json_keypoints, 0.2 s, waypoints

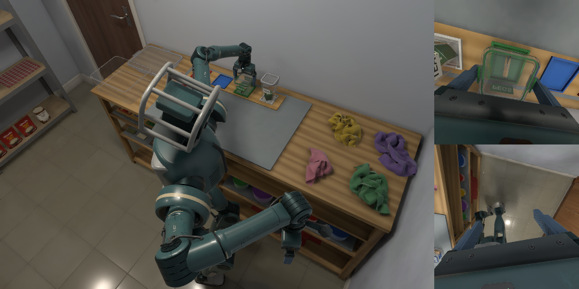R 384 -289 368, 0 0 -100, 0 -100 0, 110. L 163 746 91, -1 0 -100, -91 42 1, 110. Base. Camera 304 -641 1254, -16 61 -78, 99 14 -9
{"right": {"points": [384.2, -288.6, 488.1, 384.2, -223.6, 368.1, 384.2, -353.6, 368.1]}, "left": {"points": [163.4, 746.3, 211.3, 103.4, 773.5, 91.7, 221.7, 719.4, 90.8]}, "base": [0.0, 0.0, 0.000]}

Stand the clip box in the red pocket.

{"right": {"points": [384.1, -288.7, 488.2, 384.1, -223.7, 368.2, 384.1, -353.7, 368.1]}, "left": {"points": [162.8, 730.3, 251.0, 106.8, 764.3, 131.3, 218.4, 697.5, 130.8]}, "base": [0.3, -0.3, -0.001]}
